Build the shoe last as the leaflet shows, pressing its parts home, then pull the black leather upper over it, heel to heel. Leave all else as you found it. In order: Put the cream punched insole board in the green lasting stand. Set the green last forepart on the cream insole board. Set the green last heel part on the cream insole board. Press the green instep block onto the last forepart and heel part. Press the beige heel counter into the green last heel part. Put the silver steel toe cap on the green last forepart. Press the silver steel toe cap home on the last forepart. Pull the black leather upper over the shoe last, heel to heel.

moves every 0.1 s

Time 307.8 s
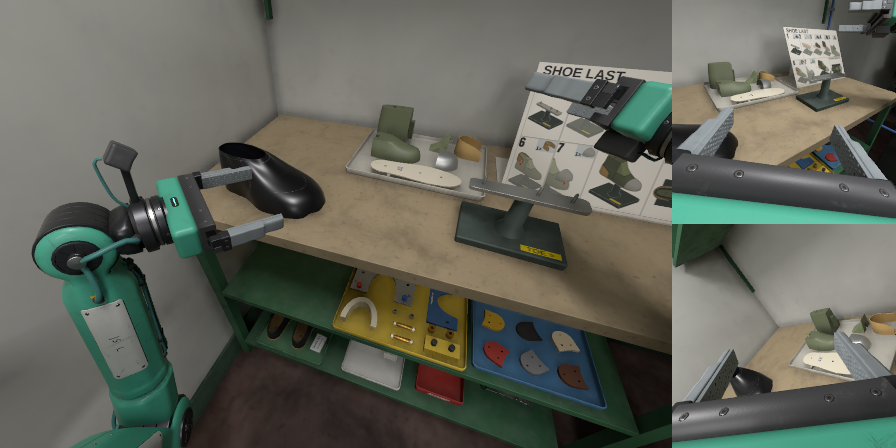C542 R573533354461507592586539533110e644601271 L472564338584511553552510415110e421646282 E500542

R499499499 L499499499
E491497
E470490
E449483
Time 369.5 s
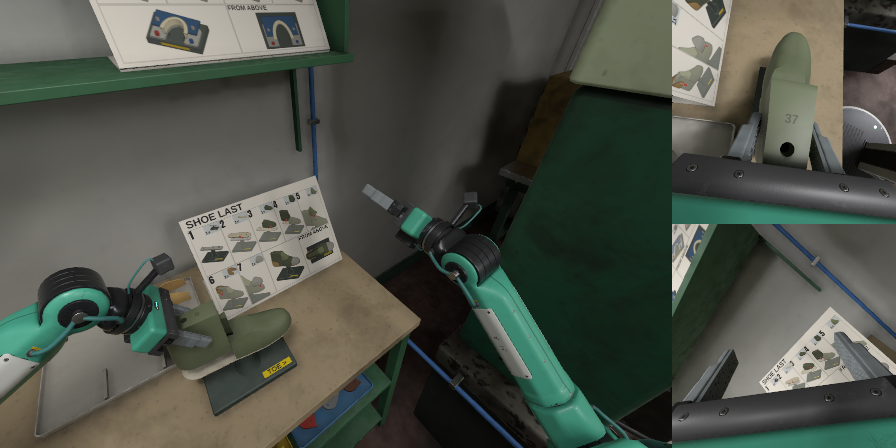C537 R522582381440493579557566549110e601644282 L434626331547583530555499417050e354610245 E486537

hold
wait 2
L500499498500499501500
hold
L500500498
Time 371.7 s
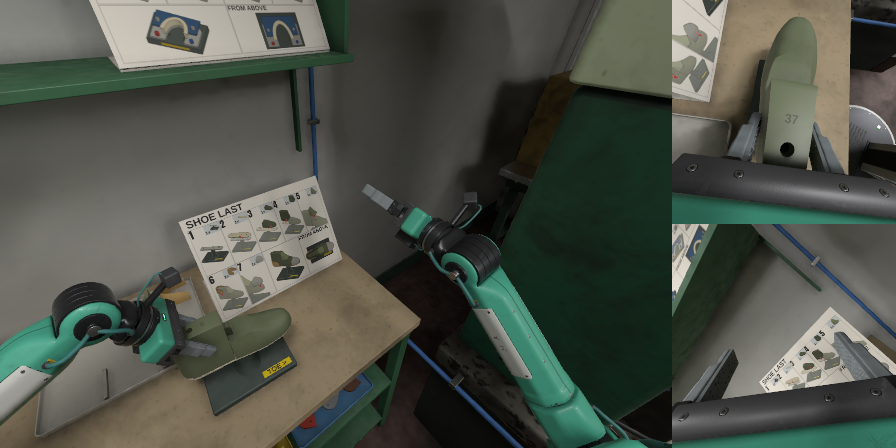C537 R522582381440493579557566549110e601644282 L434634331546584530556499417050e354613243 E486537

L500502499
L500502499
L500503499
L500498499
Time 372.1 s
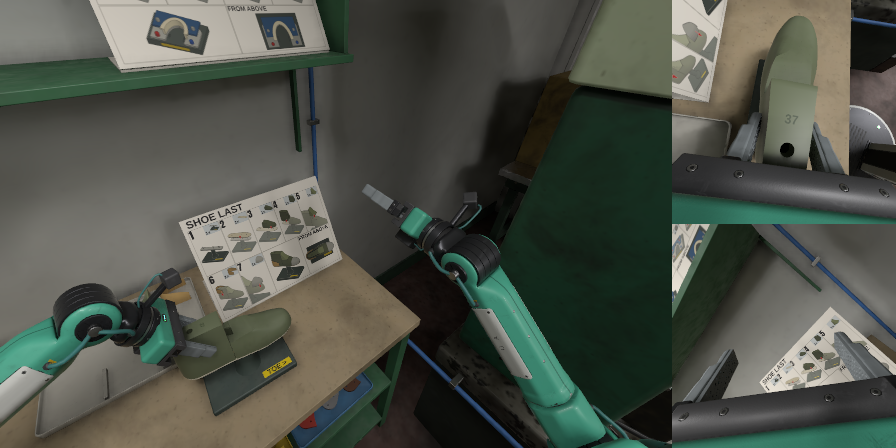C537 R522582381440493579557566549110e601644283 L434635331546583530556499417050e354613243 E486537

hold
hold
hold
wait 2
L501499499500500500517
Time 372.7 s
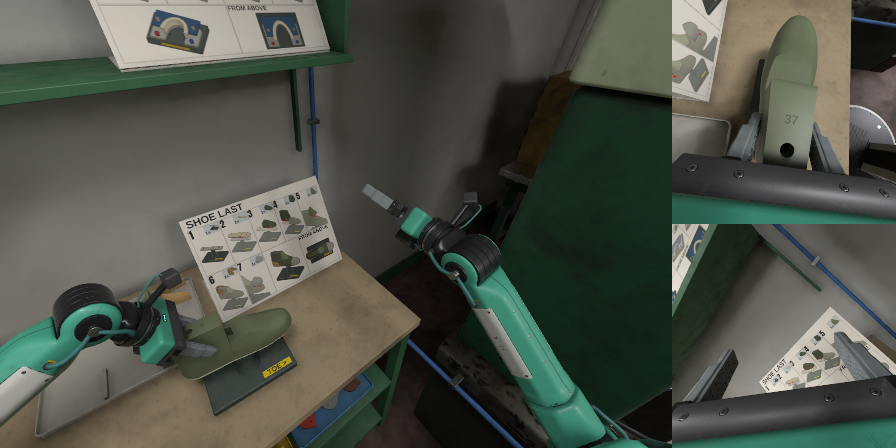C537 R522582381440493579557566549110e601644282 L434635331546584530556499417050e354613242 E486537

L501500499
hold
hold
hold
hold
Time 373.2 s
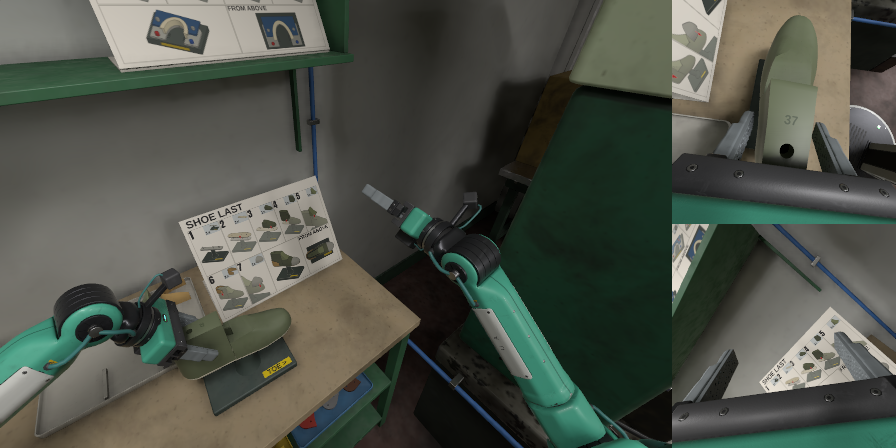C537 R522582381440493579557566549110e601644282 L434635331546584530556499417067e355613243 E486537

L500495498
L499488498
L496476497
L494466495
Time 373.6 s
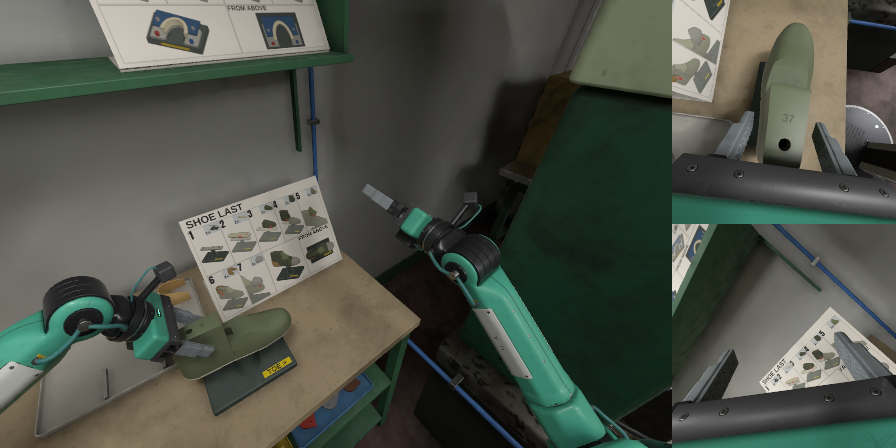C537 R522582381440493579557566549110e601644282 L433628330546584530556499417067e354611243 E486537

L490459492
L488459490
L488467491
L492478493
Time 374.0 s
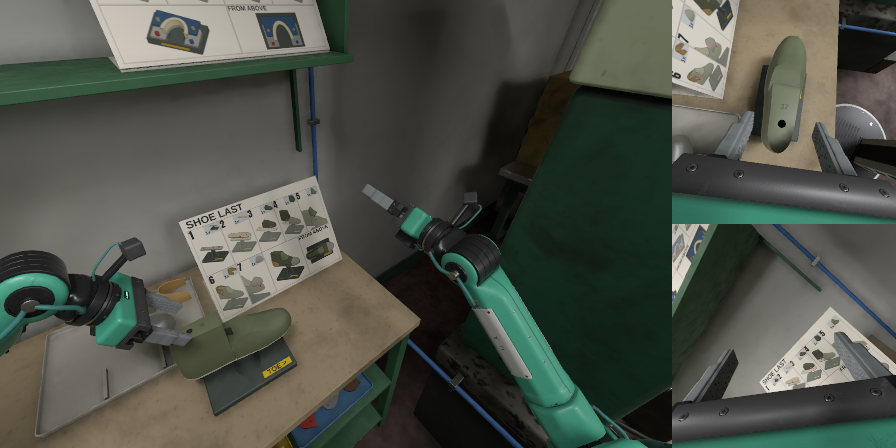C537 R522582381440493579557566549110e601644283 L428614327546583531556499417067e350604243 E486537

L496490496
hold
hold
hold
B503497497
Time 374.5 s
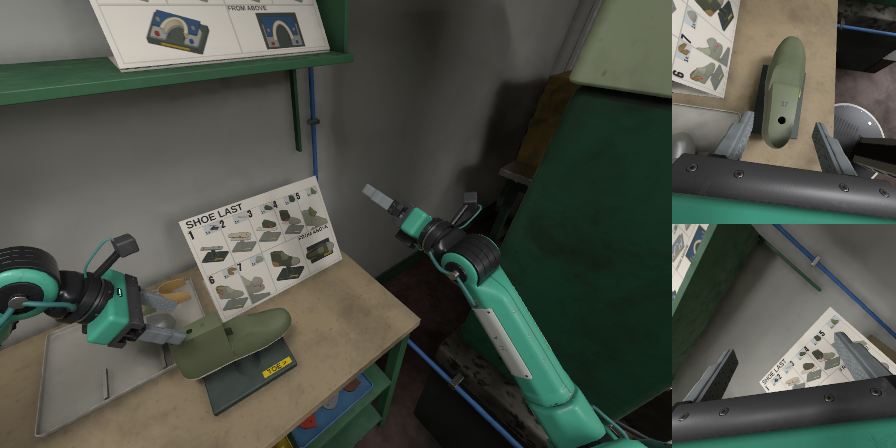C537 R522582381440493579557566549110e601644282 L427612327546583530556499417067e349603243 E486537

B510487490
B518476482
L505499504500500501500 B522471478
B519475480
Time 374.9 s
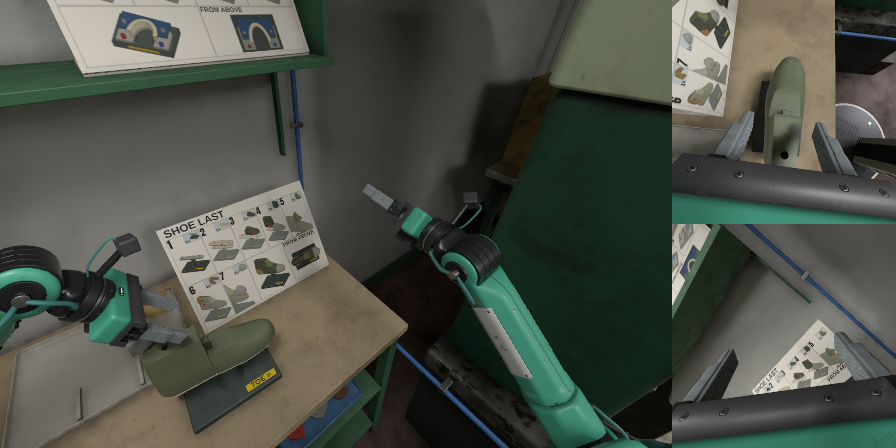C537 R523582382440493580557566549110e602644283 L428612327546583530556499417067e350603244 E486537

B510486489
hold
hold
hold
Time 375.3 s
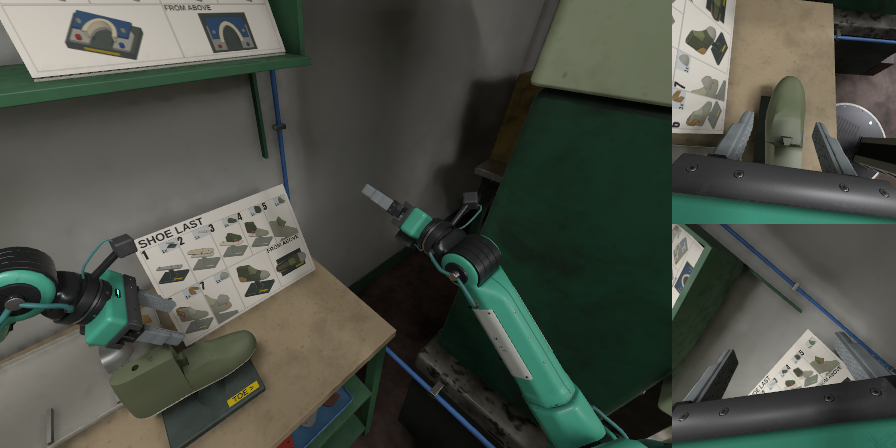C537 R522581380439493579557566549110e601644283 L427612326546583531556500417067e349602243 E486537

hold
hold
hold
L500499497
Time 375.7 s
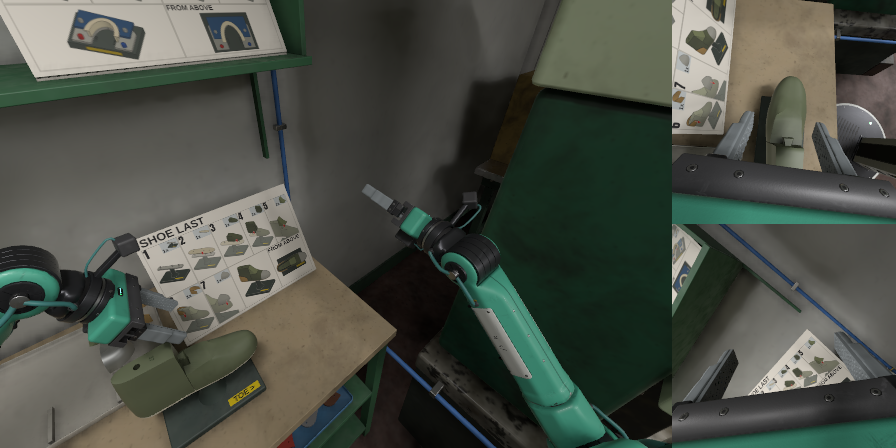C537 R522582381440493579557566549110e601644282 L427612327546584530556500417067e349603243 E486537

hold
hold
hold
E506501
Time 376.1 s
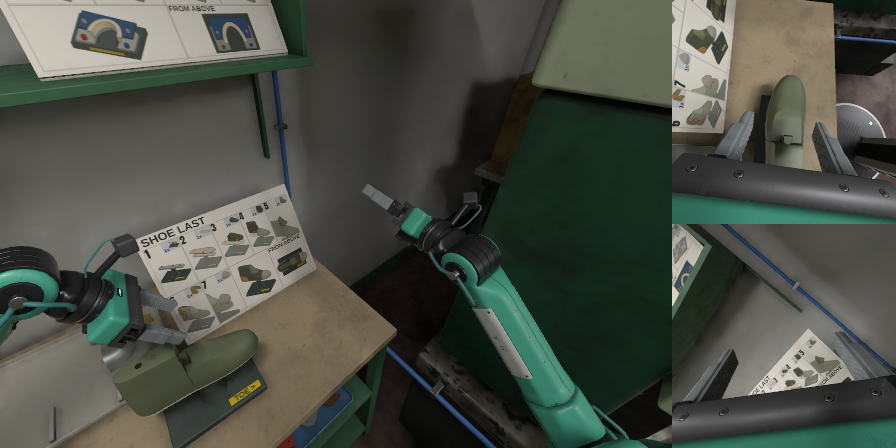C537 R522582381440493579557566549110e601644283 L427612327546584531556500417067e349603243 E486537

E526505
E557511
E591518
E620523
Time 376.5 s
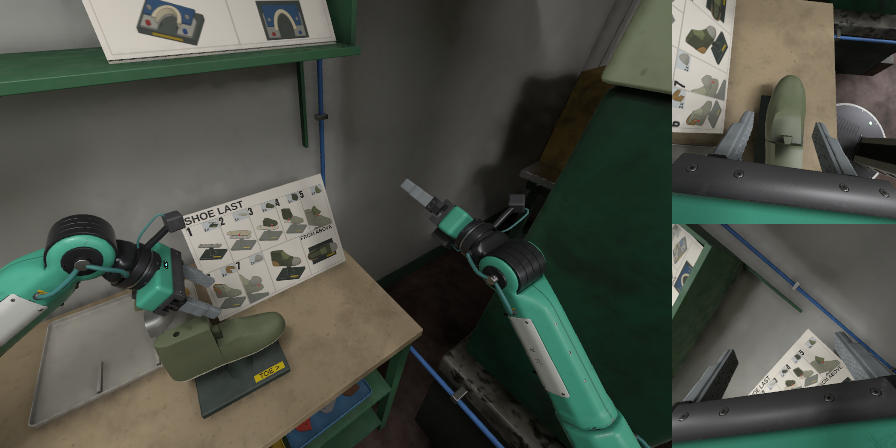C539 R549581374455493589565566538110e609644263 L446611338550584522540500408067e354602270 E496539

E639526
E646527
E639526
E619523
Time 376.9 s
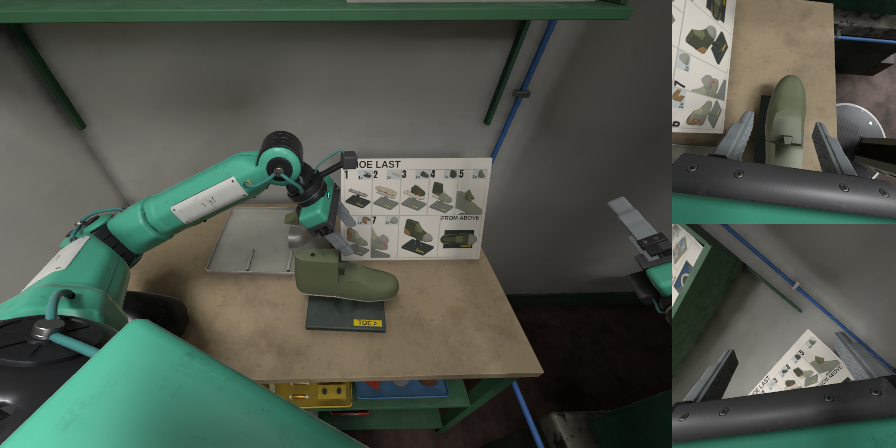C545 R620579323512493599575566496110e609641197 L514609350554584490483500401067e400600344 E530546

E587517
E551510
hold
hold
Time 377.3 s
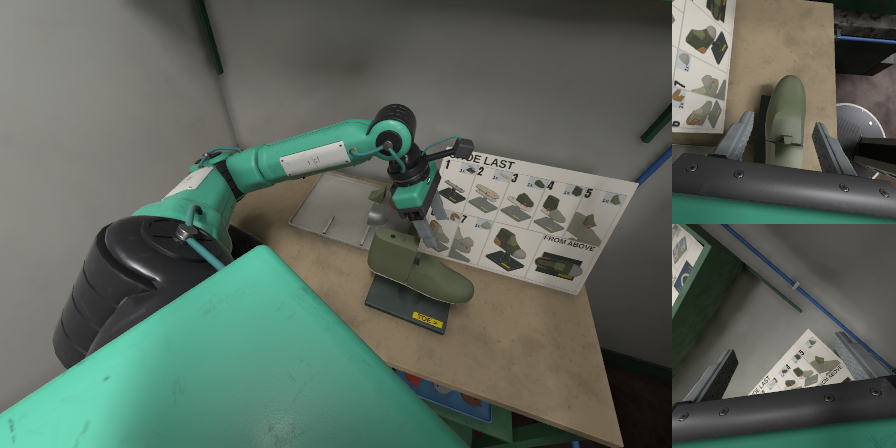C549 R642578284540493591570566474110e595640167 L549608341549584475455500411067e437599369 E547549

hold
hold
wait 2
L499500502501497501500
L499502506501494502500
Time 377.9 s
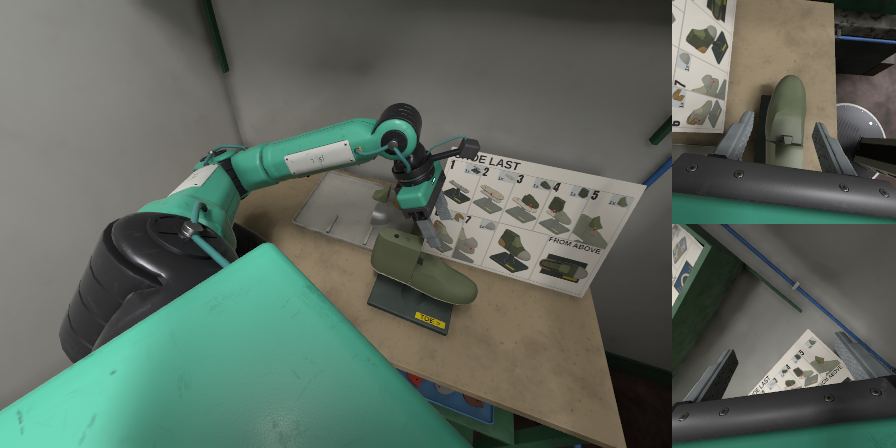C549 R642578283541493591570566473110e594640166 L550608340549584476455500410067e439599369 E547549

L499504511502489504500
L499506515502485505500
L499507518502482506500
L499507519502481507500
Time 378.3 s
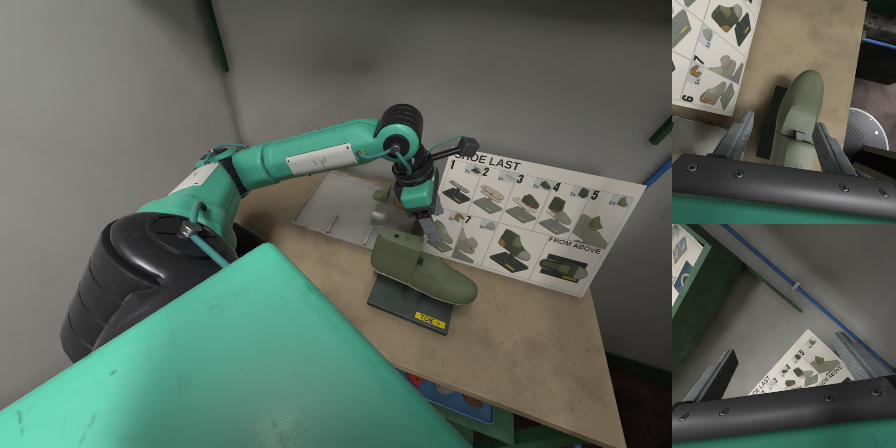C549 R642578283541493591570566473110e594640166 L549611347546588487474499403067e439598370 E547549

L499507519502481507500
L498507518501482507500
L498507518501481507500
L498507519500481507500
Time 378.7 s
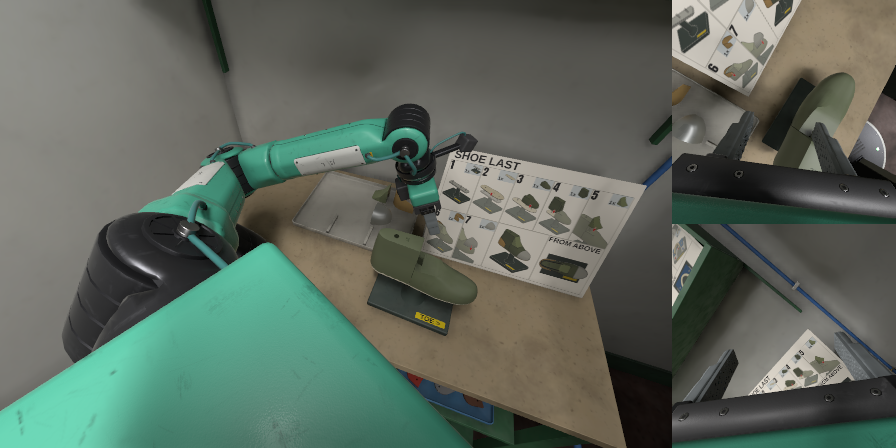C549 R642578283541493591570566473110e594640166 L549614355539592500501500400067e442598370 E547549

L498507519500481507500
L497507518499481507500
L497507518499481506500
L498507518499481505500
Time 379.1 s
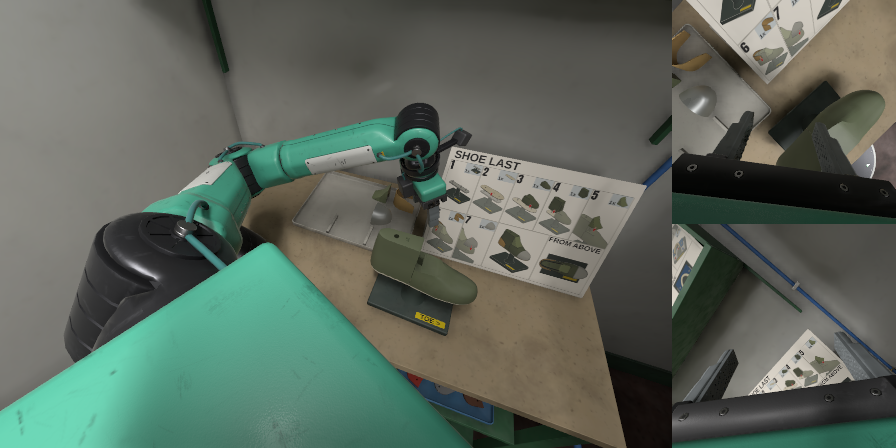C549 R642578283541493591570566473110e594640166 L548618363529595508528499404067e446598371 E547549

L498507517499481505500
L498507517498480505500
L498506517498480505500
L498506518498481504500
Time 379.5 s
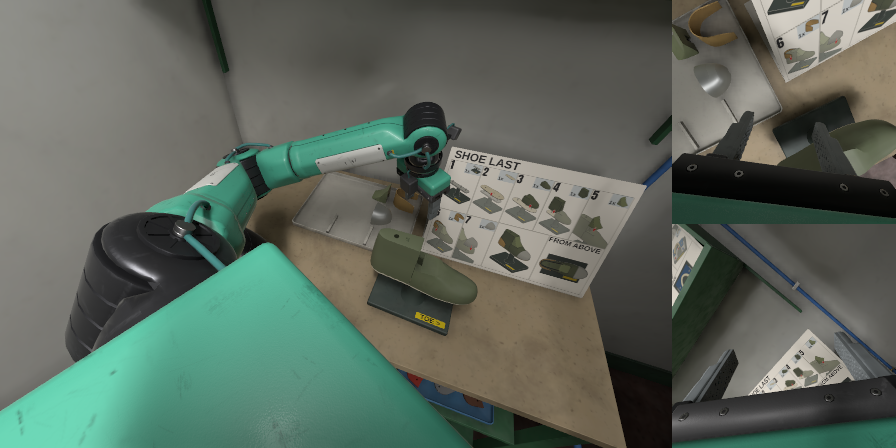C549 R642578283541493591570566473110e594640166 L547621370519597512554500416067e450599371 E547549

L498506518498481503500
L498507517498480503500e504492504
L498507517498480503500e504490505
L498506518498480502500e505496502
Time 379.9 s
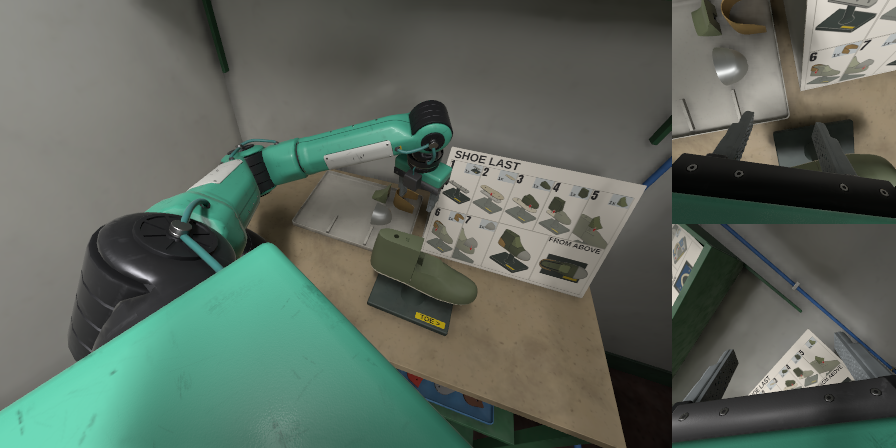C549 R642578283541493591570566473110e594640166 L547624378511599513575500434067e452597372 E547549

L498507517498480501500
L498507517498480501500
L499507517499480501500
L499506518499480500500
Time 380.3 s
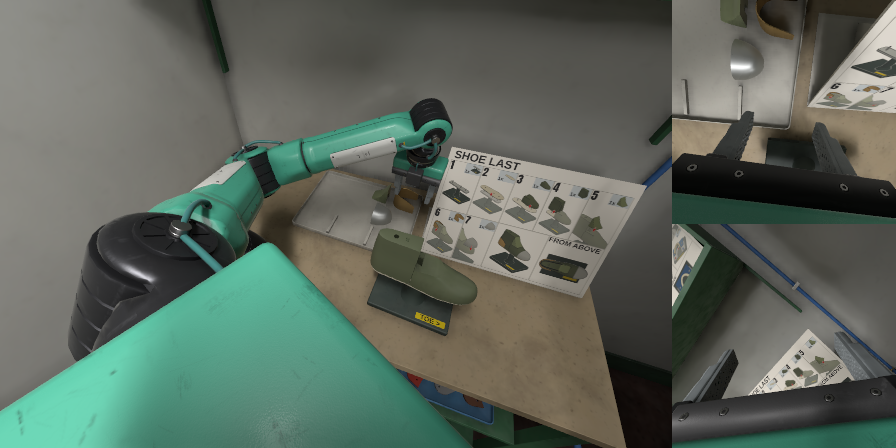C549 R642578283541493591570566473110e594640166 L546628385505599512591500459067e454598371 E547549

L499506518499480500500
L499506518500480500503
L499506518501480500500
L499506517501480500500
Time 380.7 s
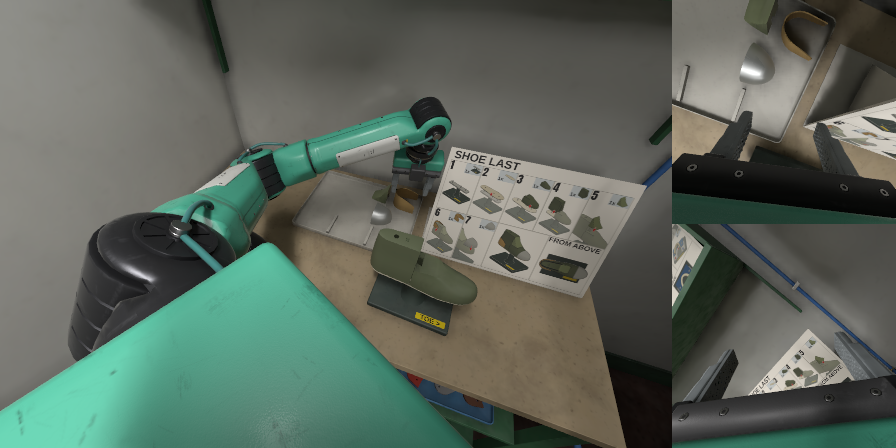C549 R642578283541493591570566473110e594640166 L546631393502599513599500487070e456599371 E547549

L499506517501480500500
L499506518502480500500
L499506518502480500500
L499506518502481501500
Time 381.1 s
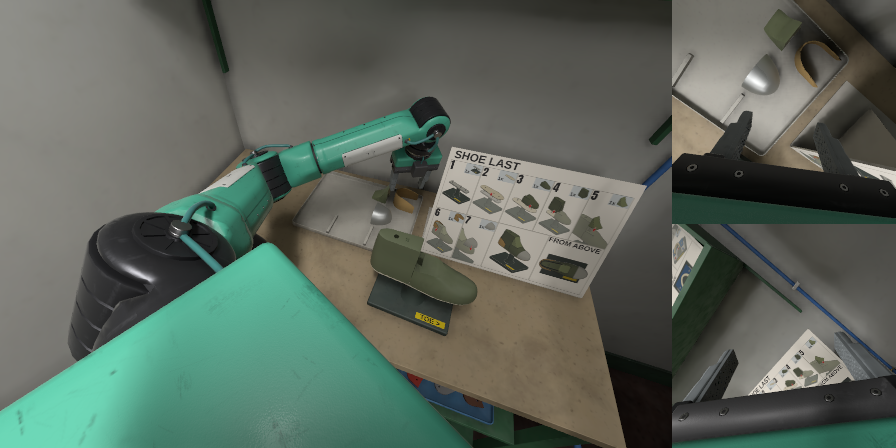C549 R642578283541493591570566473110e594640166 L546634401498599514599500516070e459600370 E547549

L499506518503481501500
L498506518503480501500e510498501
L498506517503480501500e509493503
L499506517503480501500e512494502
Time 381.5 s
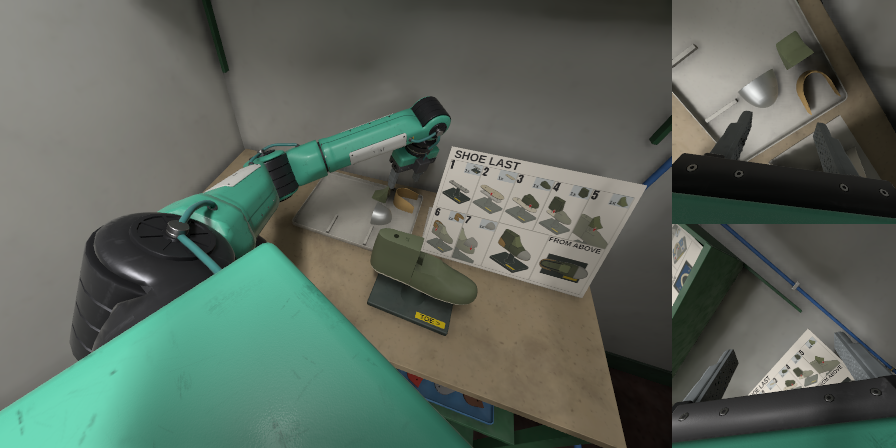C549 R642578283541493591570566473110e594640166 L546636409492598516590501543070e463599371 E547549

L499505517504480502500
L498506517504481502500
L498505517503481502500e515492502
L498506517503480503500e517489503
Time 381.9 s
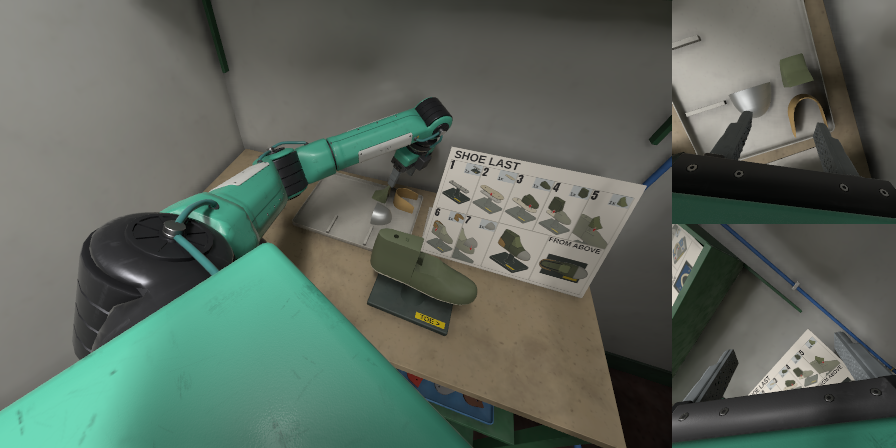C549 R642578283541493591570566473110e594640166 L545640416484597517574500567070e468598371 E547549

L498506518503480503500
L497508517503481503500
L497511516503482504500
L496514515503483504500
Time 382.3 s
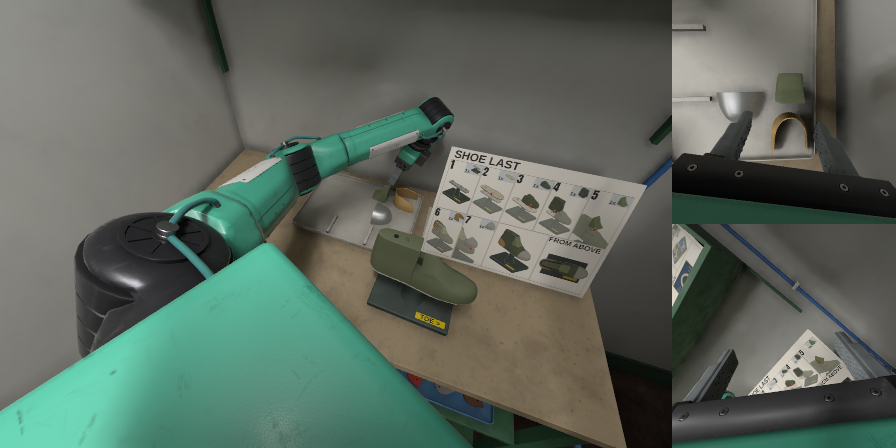C549 R642578283541493591570566473110e594640166 L544643424474596515553501585070e476595371 E547549

L496515511502487503500
L496513507502492501500
L497508503
L498503500
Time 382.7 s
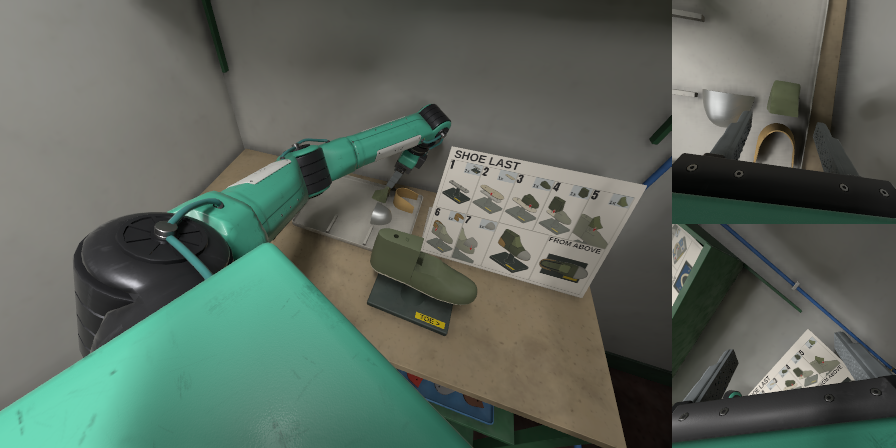C549 R642578283541493591570566473110e593640166 L543649427470594513541500591070e480596370 E547549

L499499499500500500500
hold
hold
hold
hold
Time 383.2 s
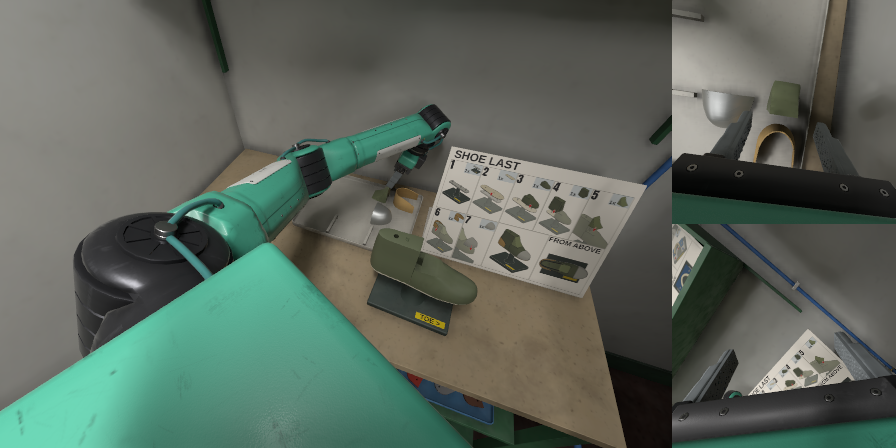C549 R642578283541493591570566473110e594640166 L543649428470594513541500591070e481596370 E547549

L496505500500500500494
L493513501
L489524502500499500500
L487531503501499499500
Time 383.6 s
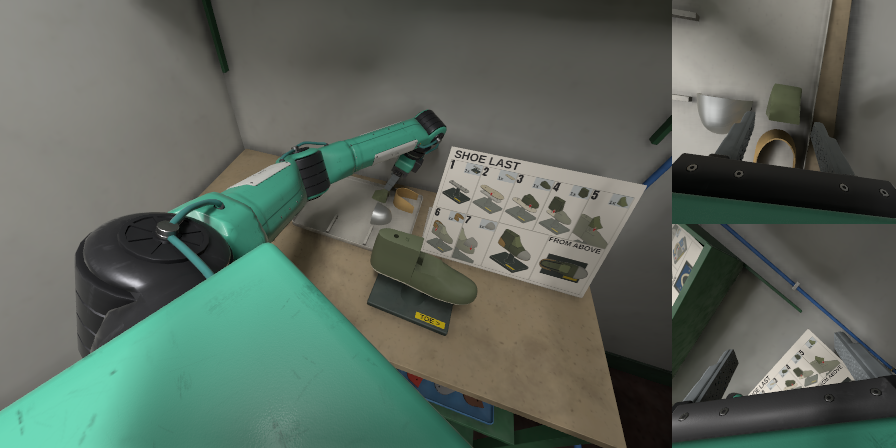C549 R642578283541493591570566473110e594640166 L541654428470594513540500591064e480598369 E547549

L488535502
L491532502
L494526501
L497518500
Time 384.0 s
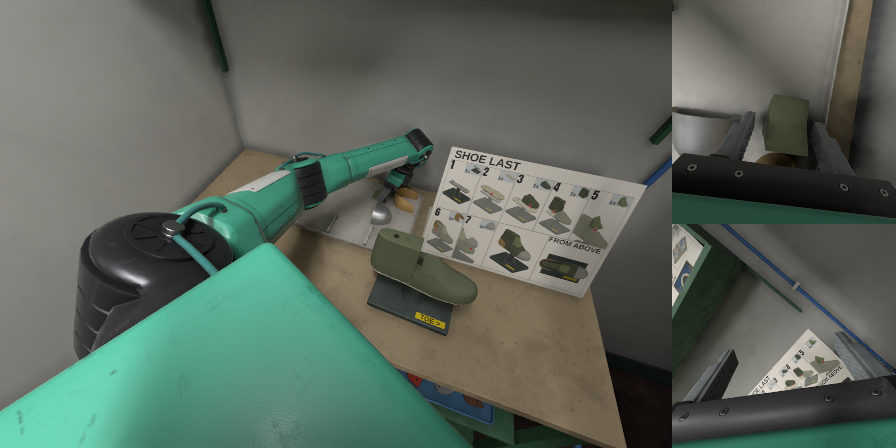C549 R642578283541493591570566473110e594640166 L537668430470595513540499592064e479602367 E547549

L499511499
L499506499
hold
hold
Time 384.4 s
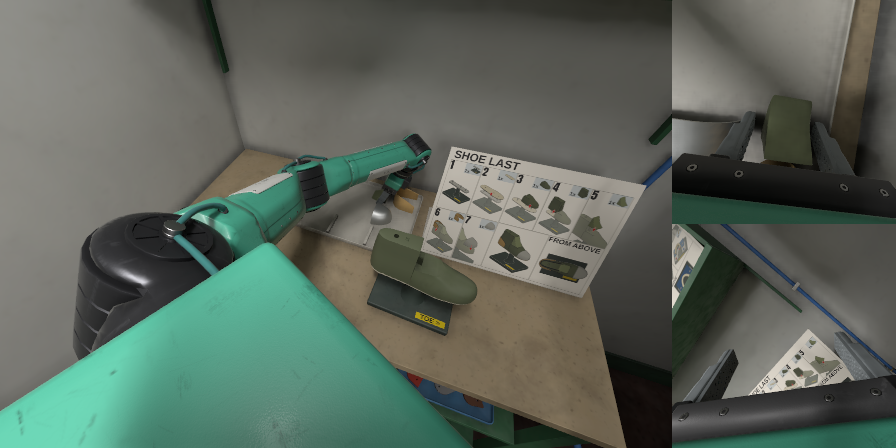C549 R642578283541493591570566473110e594640166 L537671430470595514540499592064e480603367 E547549

hold
L498502499500500500460
L498502499500500500460
L499502499501500500460
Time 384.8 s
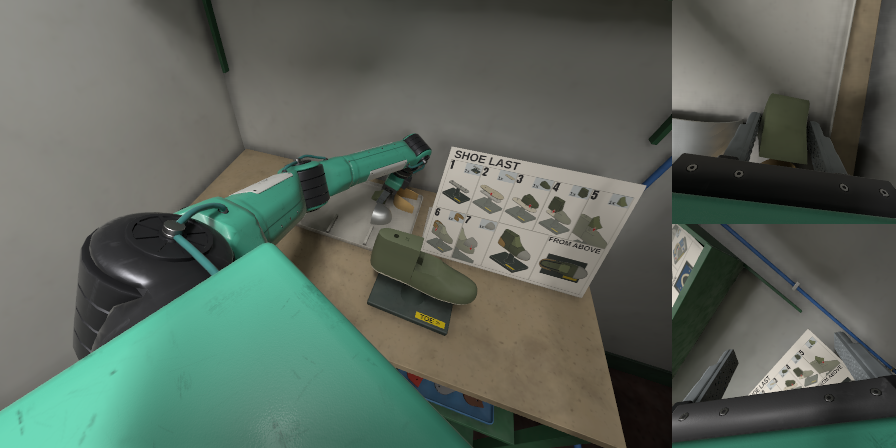C549 R642578283541493591570566473110e594640166 L537671430470595513540500592053e480603367 E547549

L499502500501500500490
L499502500500500500490
L499502500500500500490
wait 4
L499499500
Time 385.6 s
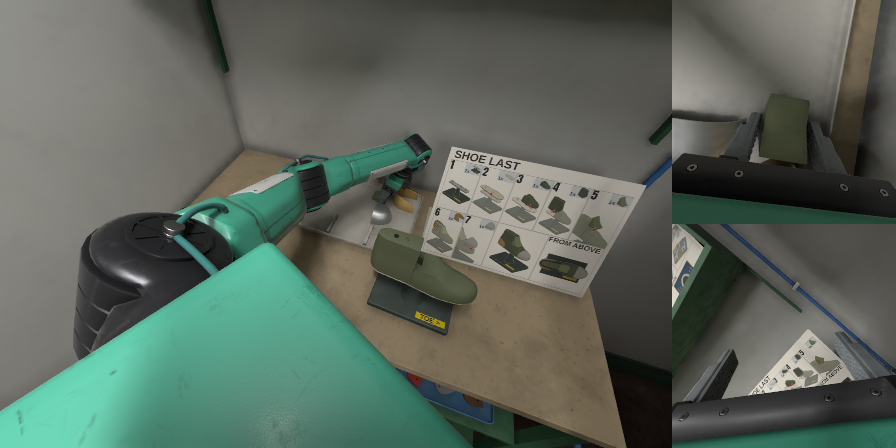C549 R642578283541493591570566473110e594640167 L537671430470594513540500592053e480603367 E547549

L499495500
L499485499
L499474496500503500500
L500466490500508500500
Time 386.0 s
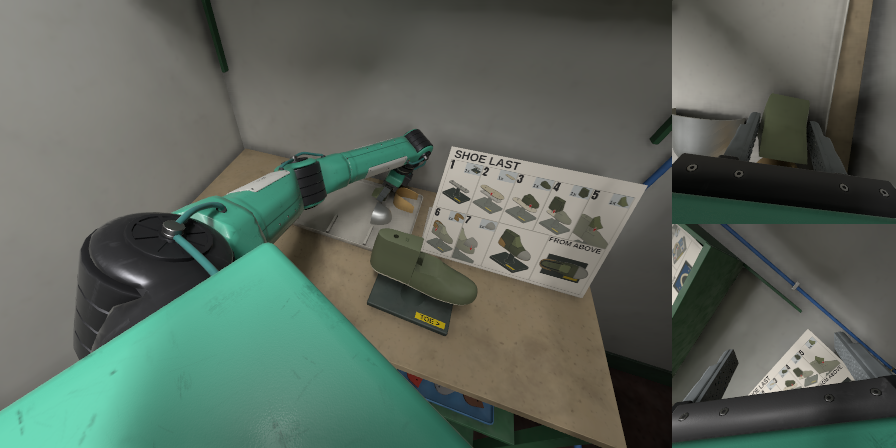C549 R642578283541493591570566473110e594640166 L537666429470594514542500591053e477601367 E547549

L501463485500514500500
L503465481500517500500
L503469480499519500500
L504472479499520500500
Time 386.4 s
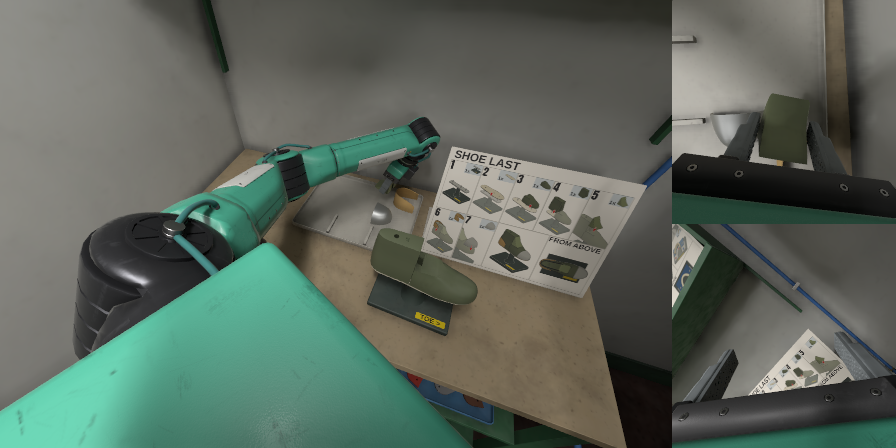C549 R642578283541493591570566473110e594640166 L538653423474594520558499581053e468599371 E547549

L503474479500520500500
L504476478500520500500
L504478479500520500500
L504479479499520500500
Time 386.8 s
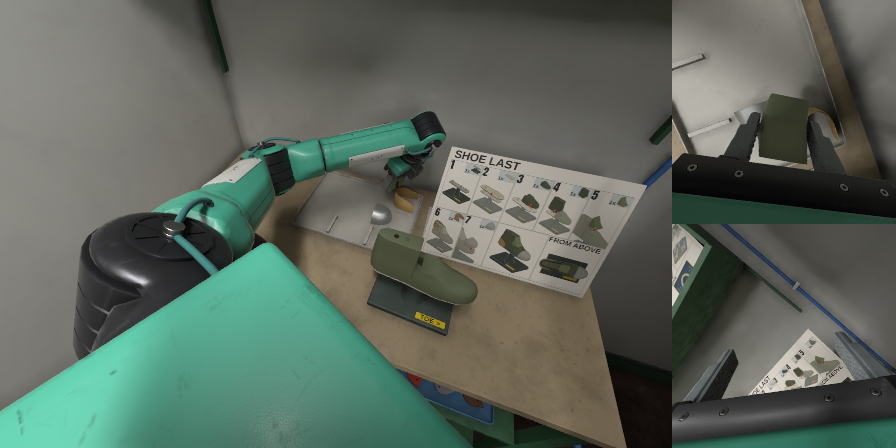C549 R642578283541493591570566473110e594640166 L540642414481594527581499558053e461596372 E547549

L504480478499520500500
L504481478500520500500
L504482478500520500500
L504482479500520500500
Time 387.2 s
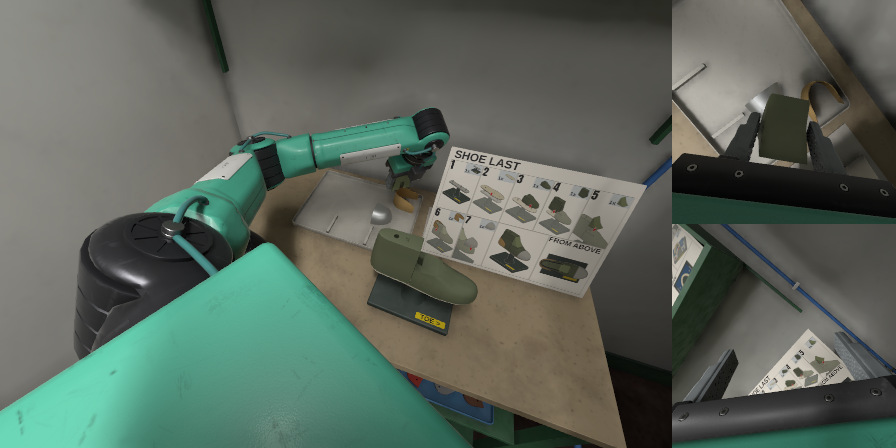C549 R642578283541493591570566473110e594640166 L542634405490594531595500532053e456593373 E547549

L504483479500520500500
L504484478500520500500
L504484478499520500500
L505485478499520500500
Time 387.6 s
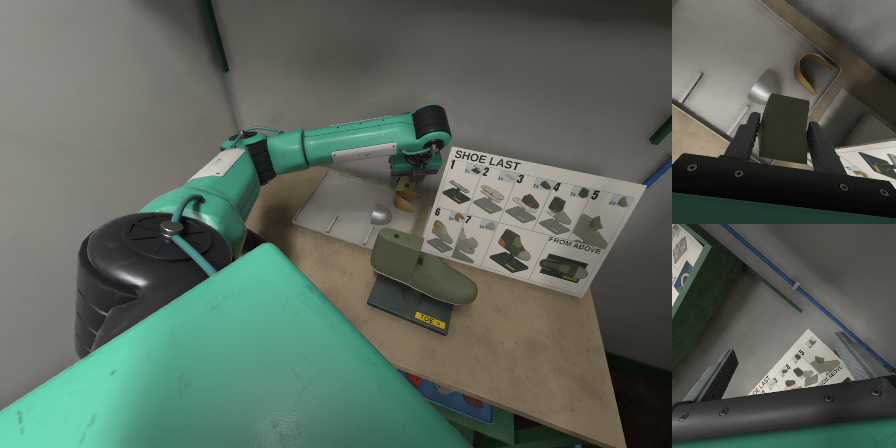C549 R642578283541493591570566473110e594640166 L544628397499595533600500503053e452591374 E547549

L504485478500520500500
L504486477500520500500
L504486477500520500500
L505487477500520500500
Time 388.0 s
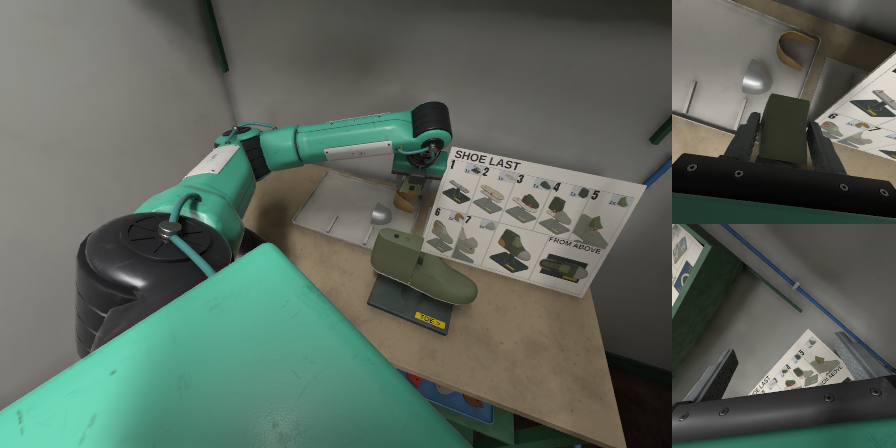C549 R642578283541493591570566473110e594640166 L546622388508595531597500475053e450589375 E547549

L504487477500520500500
L504487477500520500500
L504488477500520500500
L504488476500520500500
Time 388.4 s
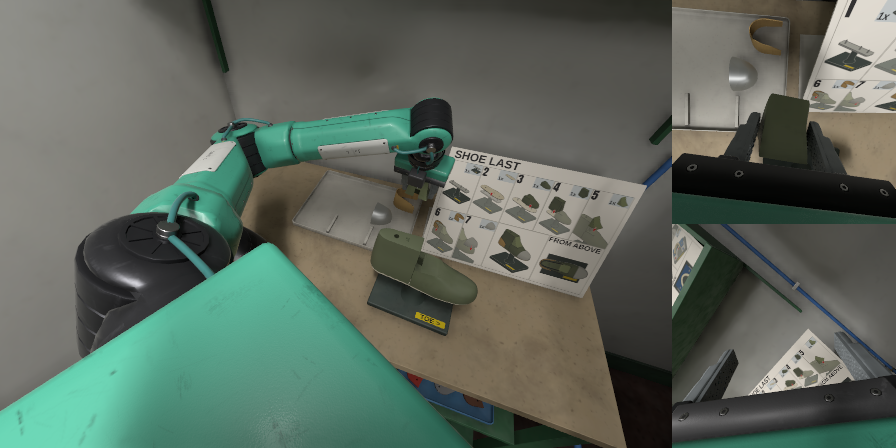C549 R642578283541493591570566473110e594640166 L548617379517594528585500448053e449587375 E547549

L504489476500520500500
L504489477499520500500
L504489477499520500500
L504489476500521500500
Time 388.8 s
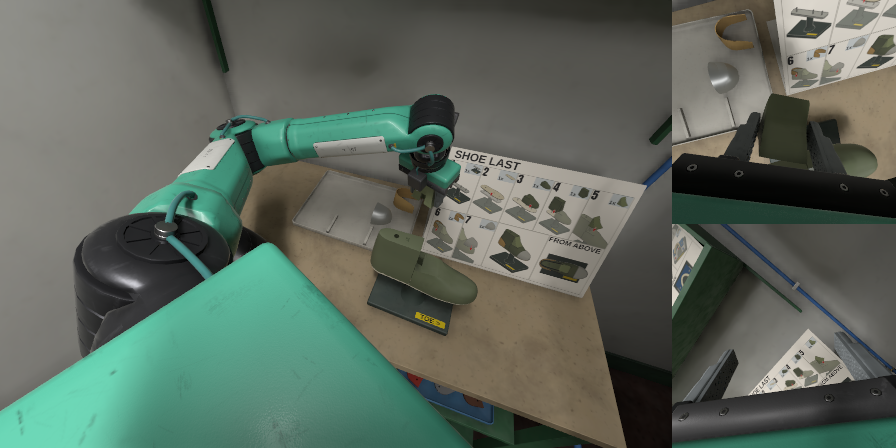C549 R642578283541493591570566473110e594640166 L550613369524595521567500426053e449585376 E547549

L504490476500521500500
L504491476500520500500
L504491476500520500500
L504492476500520500500
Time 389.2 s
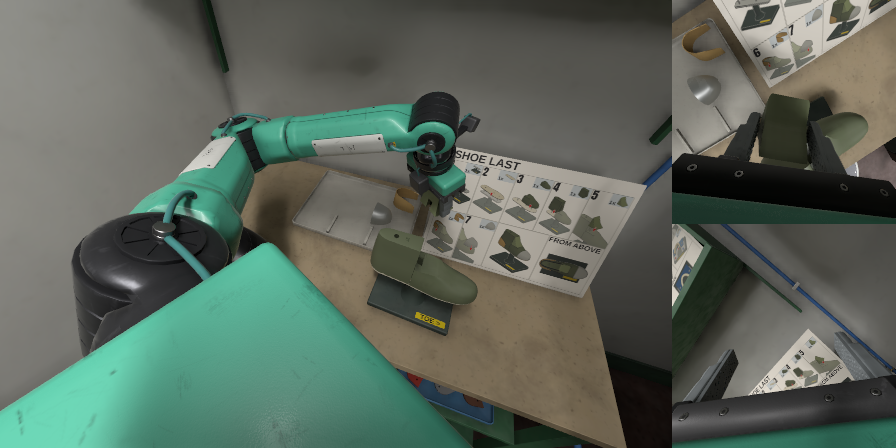C549 R642578283541493591570566473110e594640166 L552610360529595514542501409053e450584376 E547549

L504492476500520500500
L503493476500520500500
L503495476500520500500
L503497476499520500500
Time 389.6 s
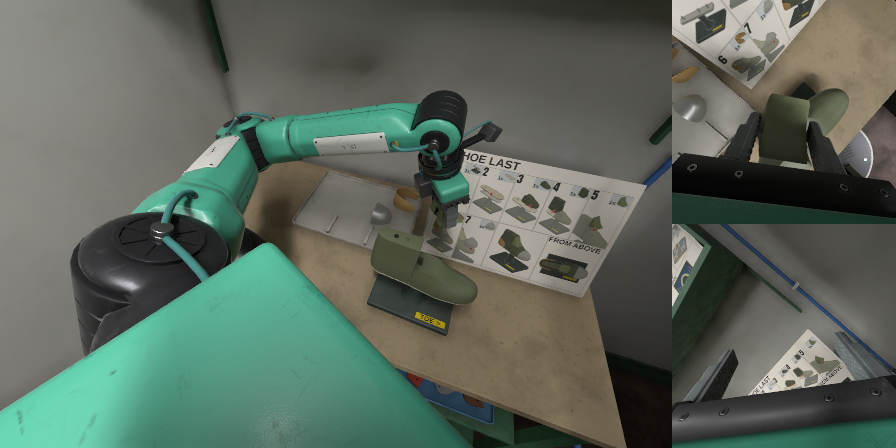C549 R642578283541493591570566473110e594640166 L553607350532595505514501401053e453584376 E547549

L503498475499520500500
L502500476500520499500
L501503477500520499500
L498510478500520500500
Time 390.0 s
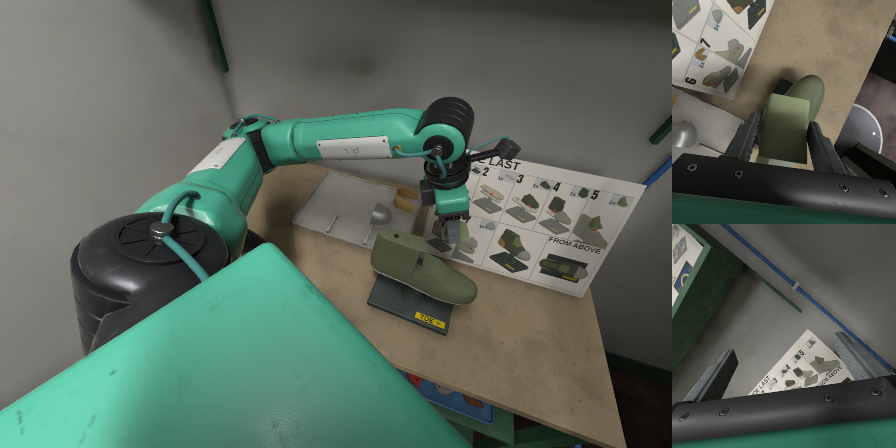C549 R642578283541493591570566473110e594640166 L555608340532595496485500401053e455585376 E547549

L495518480500519500500
L491526487500515500500
L489529493500510500500
L490524498
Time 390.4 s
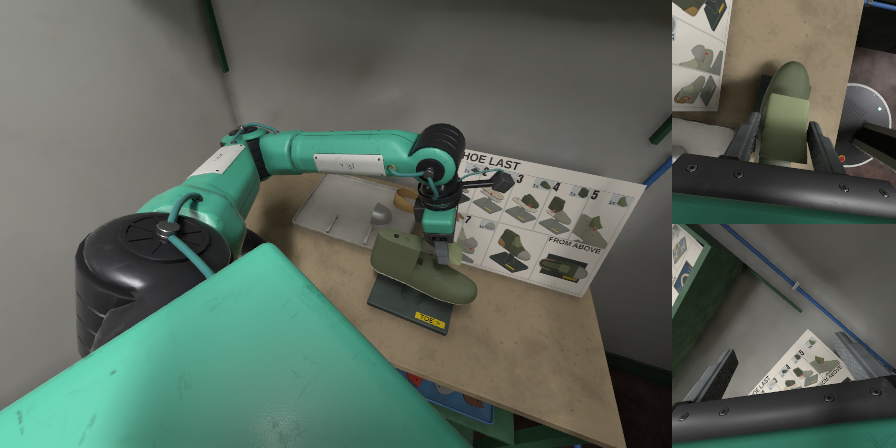C549 R642578283541493591570566473110e594640166 L552618335530595489464500407053e452589375 E547549

L493516500
L496508500500500500500
hold
hold
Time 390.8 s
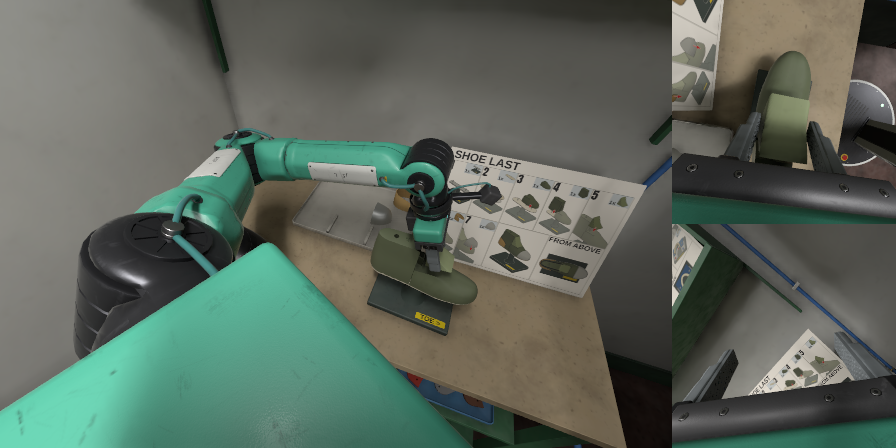C549 R642578283541493591570566473110e594640166 L550622335530595488463500407053e449591374 E547549

hold
L498499501
L496499503
L493500504
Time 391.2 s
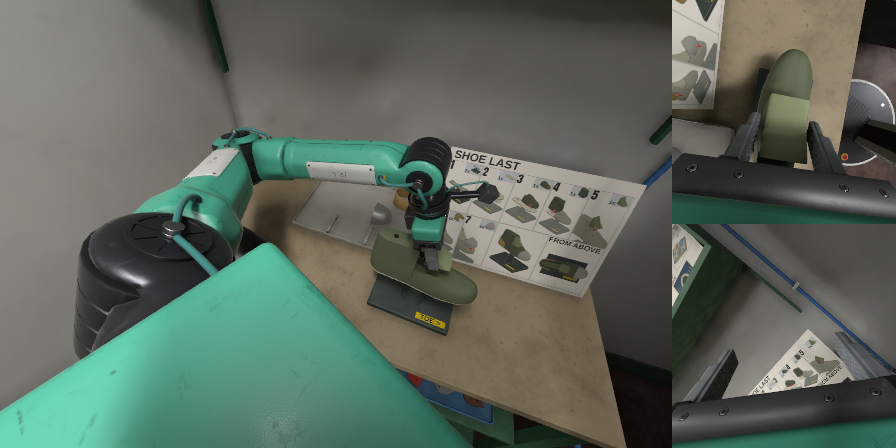C549 R642578283541493591570566473110e594640166 L549622336530595488463500407053e448591374 E547549

L491500505
L493501504
L495501502
L498501500
